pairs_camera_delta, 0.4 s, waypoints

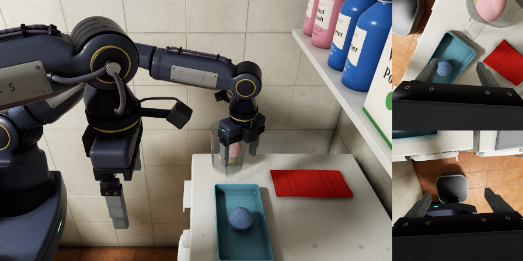R -105 92 499, 0 81 59, 0 59 -81, 110. L 113 68 851, 0 81 58, 87 -29 40, 79. Camera 1567, 0 -81 -59

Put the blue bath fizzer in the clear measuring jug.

R: position x=+0 y=+0 z=+0 rotation rx=+0.0 ry=+0.0 rz=+0.0 | L: position x=+3 y=+115 z=-39 rotation rx=-0.1 ry=+0.0 rz=+0.0
